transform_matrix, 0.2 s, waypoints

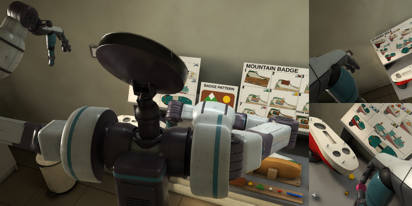R 550 61 200, 1 0 -100, 97 24 1, 8, tips 24 37 133, 26 76 135, 9 55 79. L 454 521 682, 0 0 -100, -100 0 0, 119, tips 21 14 152, 30 -130 154, 6 -130 154. Base. Camera -634 -244 1216, 79 26 -56, 24 -96 -10
right matrix: -0.241 0.970 0.012 0.550 0.971 0.241 0.004 0.061 0.001 0.012 -1.000 0.200; gripper: 0.008; thumb: 0.024 0.037 0.133; index: 0.026 0.076 0.135; middle: 0.009 0.055 0.079
left matrix: -0.001 -1.000 -0.001 0.454 -1.000 0.001 0.000 0.521 0.000 0.001 -1.000 0.682; gripper: 0.119; thumb: 0.021 0.014 0.152; index: 0.030 -0.130 0.154; middle: 0.006 -0.130 0.154
base: 0.000 0.000 0.000

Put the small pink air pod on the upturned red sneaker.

right matrix: -0.236 0.972 0.010 0.564 0.972 0.236 0.000 0.106 -0.002 0.009 -1.000 0.233; gripper: 0.000; thumb: 0.025 0.043 0.131; index: 0.027 0.070 0.133
left matrix: -0.001 -1.000 0.000 0.454 -1.000 0.001 -0.001 0.521 0.001 0.000 -1.000 0.682
